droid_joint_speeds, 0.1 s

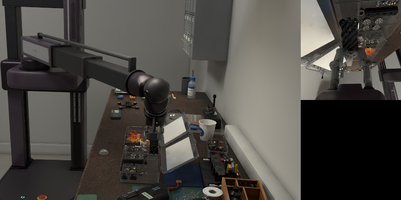R joints -34 270 270 18 -112 40, 801 579 92, -47 2 -88, -4 -100 0, 26. Torso joints 524. Camera 1912 525 509, -97 3 -26, 2 100 4

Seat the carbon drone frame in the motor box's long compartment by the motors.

[0.00, 0.003, 0.003, 0.00, 0.00, 0.00, 0.71, -0.105]
